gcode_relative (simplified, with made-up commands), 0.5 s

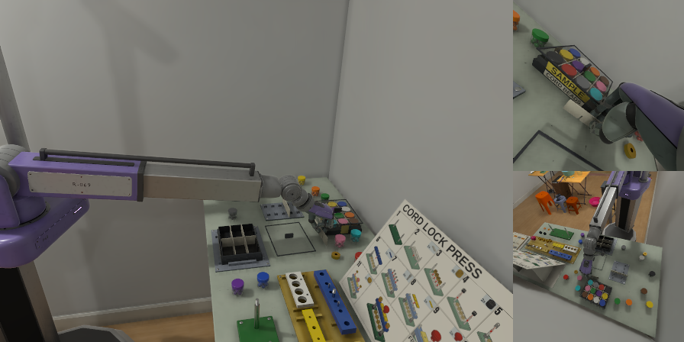R 927 304 834, 11 4 -99, 93 34 12, 4, tips 15 38 122, 24 57 122, 7 57 123, -8 32 78, -18 32 70. Base. Camera 823 -731 1539, -11 90 -43, 99 13 1

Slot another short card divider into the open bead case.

G91 G1 X-1.5 Y0.4 Z20.6 A0.0 B0.0 C-0.5 S0.0
M100 (thumb) 1.5 13.1 -6.3
M100 (index) -1.6 -6.0 -2.1
M100 (middle) -0.9 -6.4 -3.5
M100 (ring) -0.1 -0.3 -3.3
M100 (little) 0.1 -0.4 -3.9
